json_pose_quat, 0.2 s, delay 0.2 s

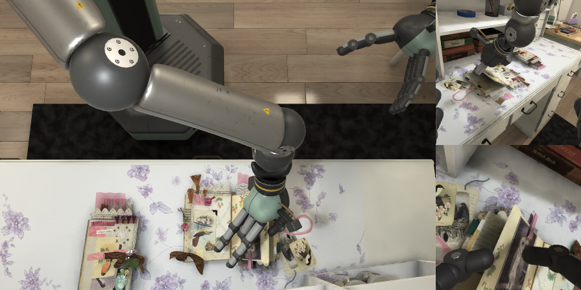R 723 -241 75, 47 -47 -75, -32 -88 36, 24, tips 0 -22 129, 23 101 131, 0 20 130, -23 101 131. L 651 110 244, -7 -98 -20, -100 5 8, 126, tips 0 76 145, 23 -74 147, 0 -74 147, -23 -74 147. Camera 653 -313 929, -17 17 -97, 71 71 0
{"right": {"position": [0.723, -0.241, 0.075], "rotation": [0.225, 0.929, -0.103, 0.276], "gripper": 0.024, "thumb": [0.000, -0.022, 0.129], "index": [0.023, 0.101, 0.131], "middle": [0.000, 0.020, 0.130], "ring": [-0.023, 0.101, 0.131]}, "left": {"position": [0.651, 0.110, 0.244], "rotation": [0.480, 0.551, -0.543, 0.414], "gripper": 0.126, "thumb": [0.000, 0.076, 0.145], "index": [0.023, -0.074, 0.147], "middle": [0.000, -0.074, 0.147], "ring": [-0.023, -0.074, 0.147]}}

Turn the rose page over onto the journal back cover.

{"right": {"position": [0.717, -0.247, 0.083], "rotation": [0.226, 0.929, -0.103, 0.276], "thumb": [0.000, -0.023, 0.129], "index": [0.023, 0.103, 0.128], "ring": [-0.023, 0.103, 0.128]}, "left": {"position": [0.651, 0.110, 0.243], "rotation": [0.480, 0.551, -0.543, 0.413]}}
